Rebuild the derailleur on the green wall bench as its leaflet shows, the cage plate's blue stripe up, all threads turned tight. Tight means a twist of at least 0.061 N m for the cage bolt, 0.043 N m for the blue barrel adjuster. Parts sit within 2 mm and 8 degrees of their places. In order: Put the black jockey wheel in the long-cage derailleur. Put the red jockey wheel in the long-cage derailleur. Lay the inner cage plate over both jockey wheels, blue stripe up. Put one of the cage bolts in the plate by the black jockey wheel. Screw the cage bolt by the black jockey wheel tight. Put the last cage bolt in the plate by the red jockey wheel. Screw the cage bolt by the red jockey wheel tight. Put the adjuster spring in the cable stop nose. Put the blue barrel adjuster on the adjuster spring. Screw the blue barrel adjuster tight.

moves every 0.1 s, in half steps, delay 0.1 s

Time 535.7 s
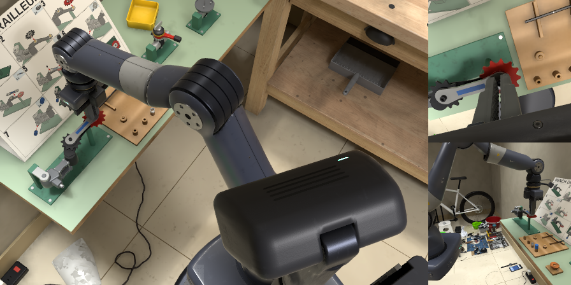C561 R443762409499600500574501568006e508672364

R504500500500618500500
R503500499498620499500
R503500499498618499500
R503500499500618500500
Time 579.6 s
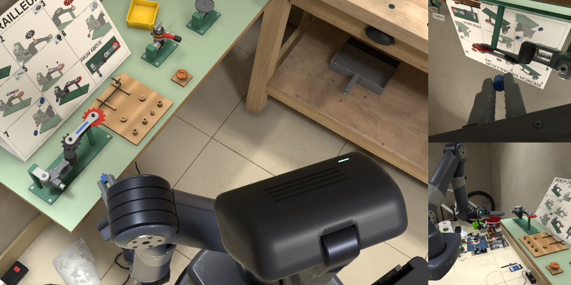C561 R451769368438497579429545446014e483686322

R446526492482440513500
R459520501485458508500
R479508505491478504500
R493500505
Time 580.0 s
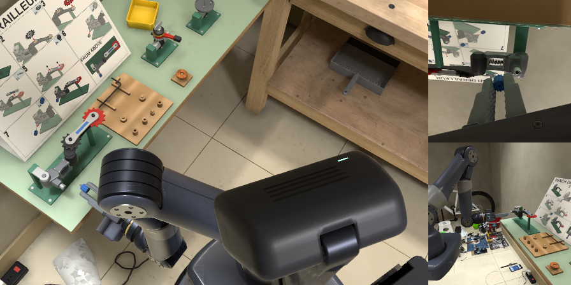C561 R442773366417500555448534422014e479689333

hold
R501498503502500501500
hold
R504498502500500500500
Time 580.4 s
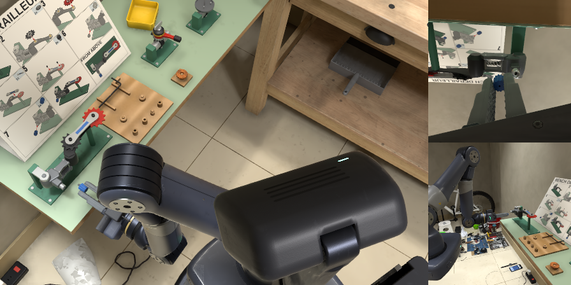C561 R442773366416499554449533421014e479690335

hold
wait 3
R501498503
hold
hold
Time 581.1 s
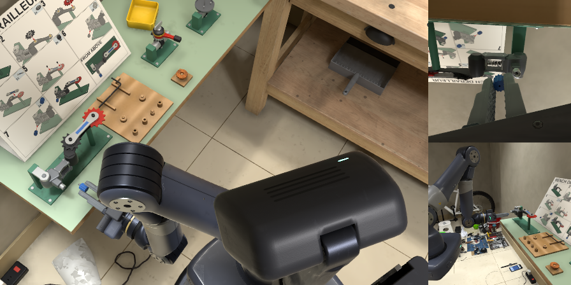C561 R442773367416500554449533421014e479690336

R502498501
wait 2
R490498493516500490500
R478496486532500478500
R473494483535500476500
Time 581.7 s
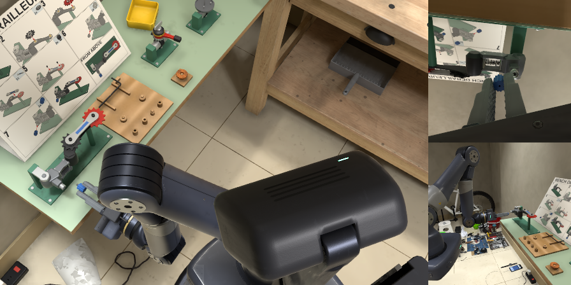C561 R440773366416499554451543424014e479690335

R473494488534500477500
R478496495522500484500
R487498502507500495500
R495500506
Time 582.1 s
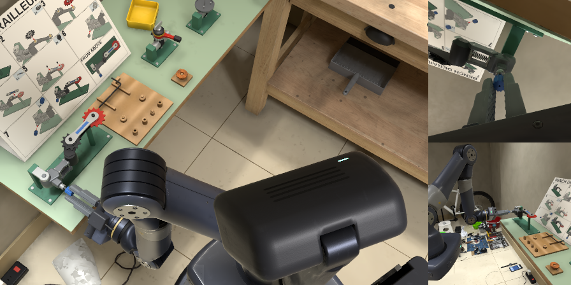C561 R434772364416500554458563435014e481688332

R497498505
R498498504
hold
hold
R498498504462500525500
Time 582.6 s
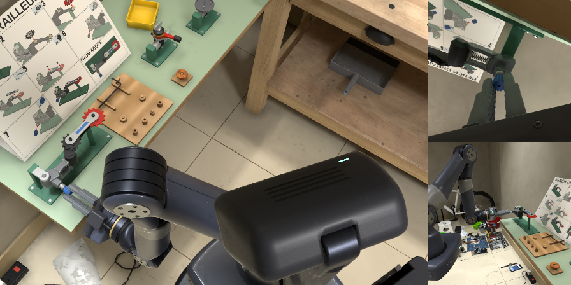C561 R434772364416500554458564435014e481688333

R498498504426500551500
R498498504412500560500
R498498504409500561500
R498498504410500559500
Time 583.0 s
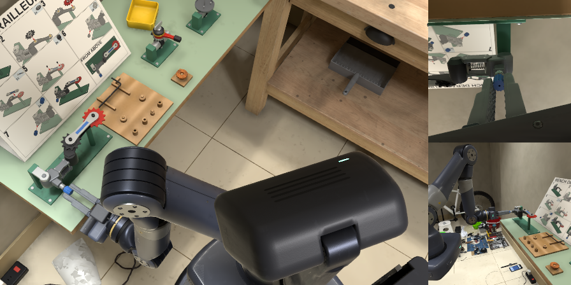C561 R434772364416500554446505416014e481688333

R498498504410500559500
R498498504409500561500
R498498504409500561500
R498498504409500561500
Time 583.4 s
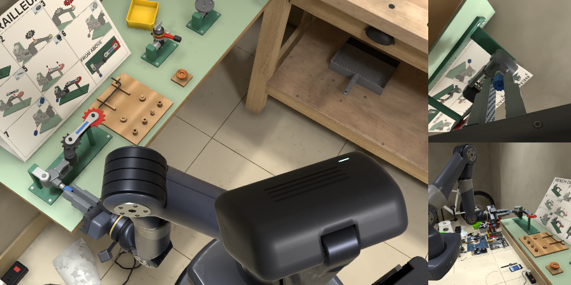C561 R434772364416500554460432438014e481688333

R498498504409500561500
R498498504412500560500
R498498504410500559500
R498498504409500561500
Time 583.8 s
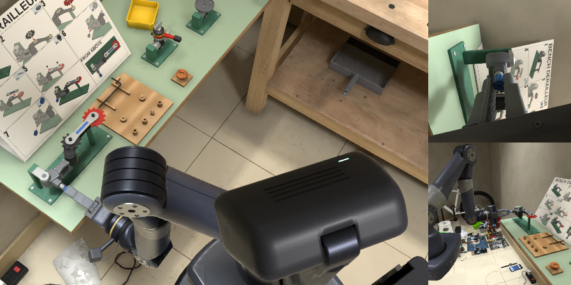C561 R434772364416500554499400498014e481688333

R498498504408500563500
R496498503409500561500
R496496503409500561500
R498496504409498561500
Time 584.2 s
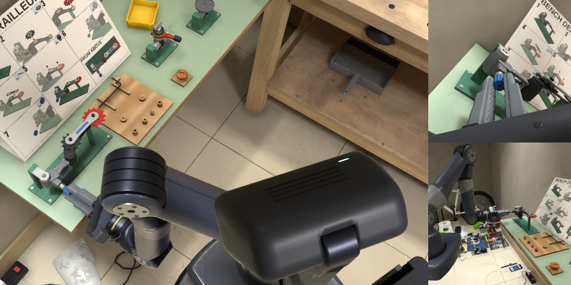C561 R434772364416500554535423554014e481688333

R498496504416498557510
R498496504447500536507
hold
hold
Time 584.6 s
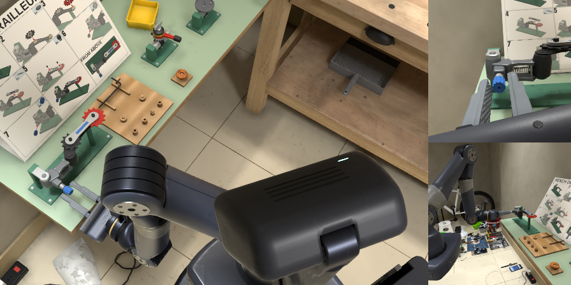C561 R433772365416500554553481583021e481688333

R503500499506500497500
R503500499541500474500
R502498501579500449500
R502498501594500437500
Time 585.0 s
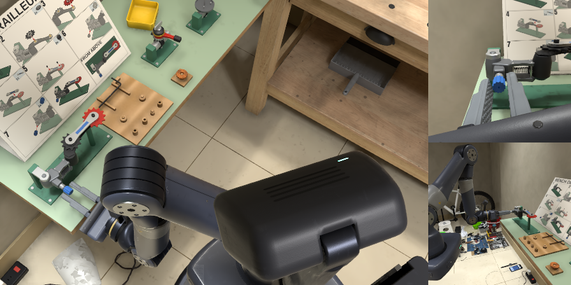C561 R433772364416500554551467579021e481688333

R502498501596502438500
R503500499596502438500
R501500498597500436500
R503498499598500434500
